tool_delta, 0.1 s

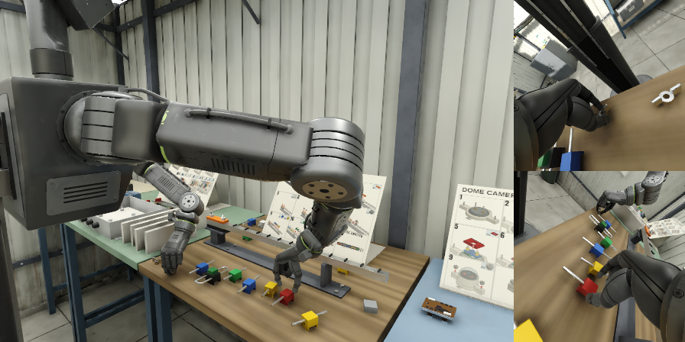R 74 409 686, 0 100 0, -75 0 66, 20, tips 13 17 105, 13 62 105, 6 36 62, -8 34 55, -18 33 50. L -255 441 825, 0 100 0, 37 0 93, 2, tips 13 -29 104, 13 -52 105, 6 -37 58, -8 -35 51, -18 -34 46. Base. Camera 454, 0 17 99, 100 1 0

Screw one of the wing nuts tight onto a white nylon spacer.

R500500500500500500501t500500500i500500500m500500500r500500499l500500500 L500500489500500499498t500495499i501505499m500500500r500500500l500500500 B500500500
